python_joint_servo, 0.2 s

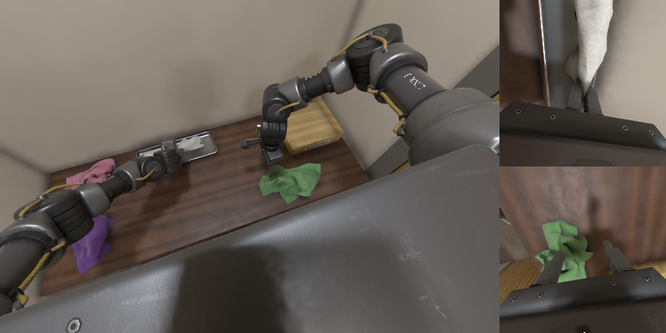R joints 74 27 -118 94 -55 -17 66, 456 -217 101, 0 0 -100, 100 -1 0, 70. L joints 47 12 -89 58 -7 -45 -2, 657 111 53, 67 -1 -74, 73 -11 67, 6. Torso joints 944. Base. Camera 110 -21 820, 43 -16 -89, -34 -94 0
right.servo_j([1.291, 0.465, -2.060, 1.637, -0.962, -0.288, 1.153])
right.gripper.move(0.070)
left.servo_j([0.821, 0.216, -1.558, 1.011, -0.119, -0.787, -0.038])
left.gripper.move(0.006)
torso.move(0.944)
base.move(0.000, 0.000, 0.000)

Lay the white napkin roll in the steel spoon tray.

right.servo_j([1.291, 0.464, -2.060, 1.637, -0.963, -0.289, 1.154])
left.servo_j([0.817, 0.205, -1.595, 0.981, -0.051, -0.765, -0.048])
left.gripper.move(0.005)
